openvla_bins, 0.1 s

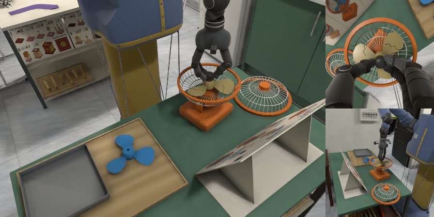R 169 -126 902, 6 71 70, -98 -9 18, 19, tips 0 -21 176, 15 20 177, -15 20 177. Camera 755, -5 -71 -70

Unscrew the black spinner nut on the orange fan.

129 128 128 126 102 102 7 128 128 128 128 128 128 128 128 128
